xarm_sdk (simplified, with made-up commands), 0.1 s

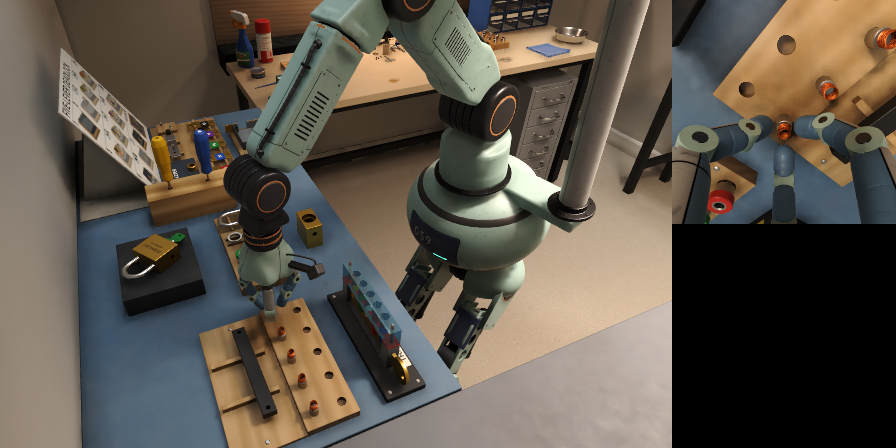R 492 14 46, 1 0 -100, 100 -2 1, 21, tips 0 -19 146, 16 9 146, -16 9 146. Base. Camera 757 540 684, -48 -62 -62, -79 62 -1
arm.set_servo_cartesian([492.3, 14.4, 46.3, 179.6, 0.1, 88.8])
arm.set_gripper_position(124)
arm.move_thumb(0.0, -18.9, 146.3)
arm.move_index(15.7, 9.1, 146.1)
arm.move_middle(-15.7, 9.1, 146.1)
base.move(0.0, 0.0, 0.0)

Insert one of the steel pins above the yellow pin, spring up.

arm.set_servo_cartesian([491.9, 14.7, 41.1, 179.5, 0.1, 88.8])
arm.set_gripper_position(135)
arm.move_thumb(0.0, -19.3, 146.7)
arm.move_index(16.6, 9.5, 146.5)
arm.move_middle(-16.6, 9.6, 146.4)
base.move(0.1, 0.0, 0.0)
